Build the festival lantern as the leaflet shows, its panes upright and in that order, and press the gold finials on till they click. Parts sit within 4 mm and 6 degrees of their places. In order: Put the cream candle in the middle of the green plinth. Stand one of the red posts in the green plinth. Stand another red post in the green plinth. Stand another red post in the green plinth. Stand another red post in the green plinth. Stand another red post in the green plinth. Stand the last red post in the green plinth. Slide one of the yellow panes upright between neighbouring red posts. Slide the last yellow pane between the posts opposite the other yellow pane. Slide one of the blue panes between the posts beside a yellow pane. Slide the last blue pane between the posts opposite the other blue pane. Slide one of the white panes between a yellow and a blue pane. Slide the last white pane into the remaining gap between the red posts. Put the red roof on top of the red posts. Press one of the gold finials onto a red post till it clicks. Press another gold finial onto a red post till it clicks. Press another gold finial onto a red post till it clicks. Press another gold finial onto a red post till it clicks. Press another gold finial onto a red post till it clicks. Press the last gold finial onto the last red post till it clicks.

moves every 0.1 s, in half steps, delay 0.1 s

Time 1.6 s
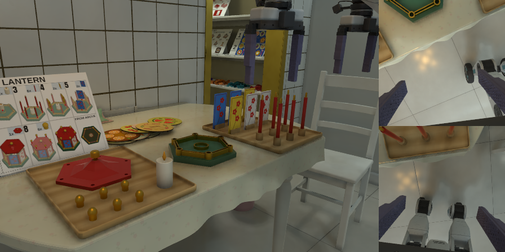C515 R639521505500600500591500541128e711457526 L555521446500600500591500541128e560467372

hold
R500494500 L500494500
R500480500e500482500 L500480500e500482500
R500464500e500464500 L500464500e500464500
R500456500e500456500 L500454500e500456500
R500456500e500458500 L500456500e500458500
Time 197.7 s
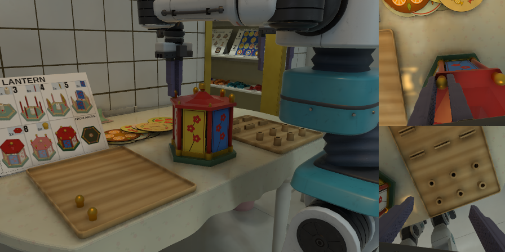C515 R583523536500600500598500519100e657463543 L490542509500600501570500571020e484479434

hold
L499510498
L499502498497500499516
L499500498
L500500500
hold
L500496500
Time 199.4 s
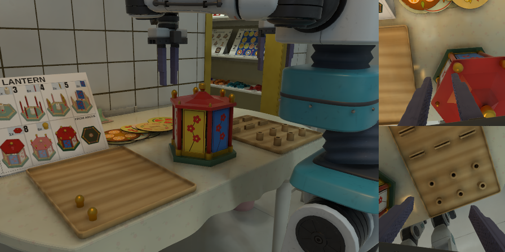C515 R582523536500600500598500519100e657461543 L485532498500600500570500571036e477474424

L454538417
L456542416
L456546416
L456546418
L456546418
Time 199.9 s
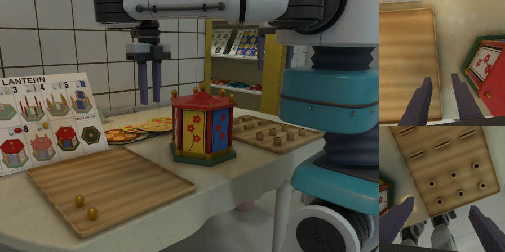C515 R582523536500600500598500519100e657462543 L472544475500600500571500571036e469480399

L456546416
L456544416e501508423
L454544418e505504424
L456546418e509508429
L456546418e512510432
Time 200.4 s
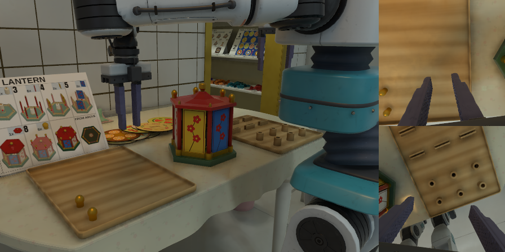C515 R582523536500600500598500519100e657462543 L460556452500600500571500571036e468484377

L456546418e515504433
L456546416
L456544416
L454544418
L455544420
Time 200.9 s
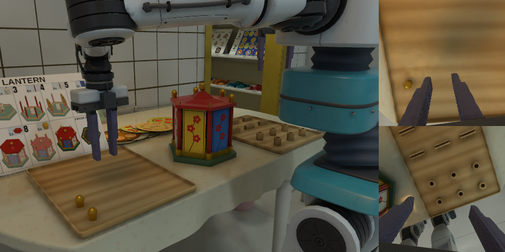C515 R582523536500600500598500519100e657463543 L448569428500600500571500571036e473486359

L461542425
L469532441
L477522459
L489510481
hold
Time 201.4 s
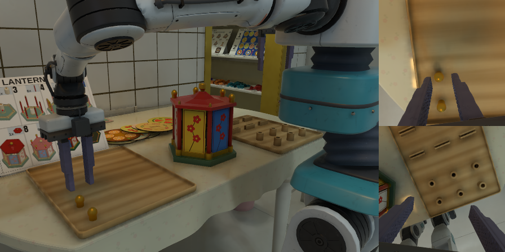C515 R582523536500600500598500519100e657462543 L439579411500600500571500571036e476486351

hold
hold
hold
L500522500
L500544500
